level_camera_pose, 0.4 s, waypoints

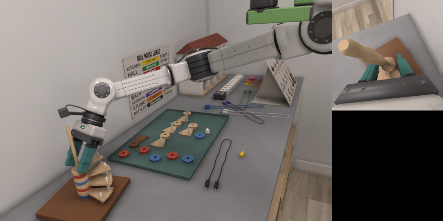R -293 382 583, -39 80 -46, -77 0 64, 52. Base. Camera 509, -4 38 92, 100 10 0
R427595396461580454423500564052 B500500500

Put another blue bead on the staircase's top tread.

R436582400460580455425500566052
